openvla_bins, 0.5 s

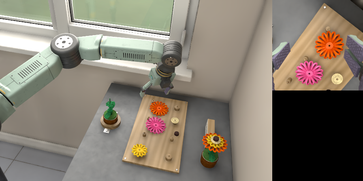R 75 6 1098, -19 53 83, 92 -20 34, 97. Base. Camera 822, 4 -77 -64

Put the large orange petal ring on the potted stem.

146 154 158 138 116 118 206 128 128 128
